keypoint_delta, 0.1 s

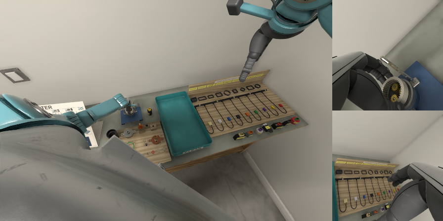R 225 204 310, 0 100 0, 55 0 84, 96, tips 15 -12 123, 21 106 124, 4 106 125. L -257 701 545, -1 100 -1, 26 -1 -97, 47, tips 15 -14 125, 24 -77 125, 6 -77 126. Base. Camera 781, 0 79 61, 100 0 0

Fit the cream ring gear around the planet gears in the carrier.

R500500500 L500505500497500515504500486t501489499i499506499m500506499 B500500500
